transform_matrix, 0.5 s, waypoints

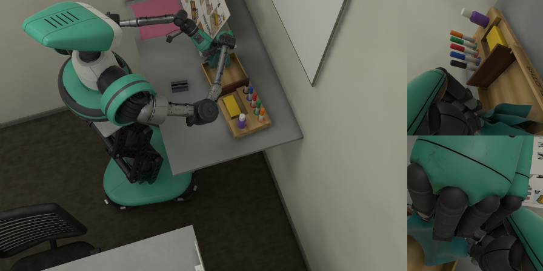R 569 -78 143, 25 -12 -96, 31 95 -4, 0, tips 16 51 121, 23 60 127, 5 39 120, -13 47 122, -27 49 109. L 494 -50 145, 42 -16 -89, 14 98 -11, 0, tips 12 -40 123, 21 -50 126, 2 -52 127, -12 -47 122, -27 -49 109. Base. Camera -179 -951 1761, 22 34 -92, 78 -62 -4
right matrix: -0.917 0.308 0.252 0.569 0.285 0.951 -0.122 -0.078 -0.277 -0.040 -0.960 0.143; gripper: 0.000; thumb: 0.016 0.051 0.121; index: 0.023 0.060 0.127; middle: 0.005 0.039 0.120; ring: -0.013 0.047 0.122; little: -0.027 0.049 0.109
left matrix: -0.896 0.144 0.421 0.494 0.081 0.983 -0.163 -0.050 -0.437 -0.112 -0.892 0.145; gripper: 0.000; thumb: 0.012 -0.040 0.123; index: 0.021 -0.050 0.126; middle: 0.002 -0.052 0.127; ring: -0.012 -0.047 0.122; little: -0.027 -0.049 0.109
base: 0.000 0.000 0.000

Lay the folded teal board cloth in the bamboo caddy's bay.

right matrix: -0.920 0.300 0.253 0.551 0.278 0.953 -0.120 -0.135 -0.277 -0.040 -0.960 0.058; thumb: 0.021 0.081 0.101; index: 0.019 0.030 0.113; middle: 0.005 0.037 0.119
left matrix: -0.892 0.145 0.427 0.476 0.083 0.983 -0.161 -0.107 -0.443 -0.108 -0.890 0.061; thumb: 0.020 -0.080 0.100; index: 0.018 -0.026 0.113; middle: 0.005 -0.037 0.118; ring: -0.012 -0.048 0.122
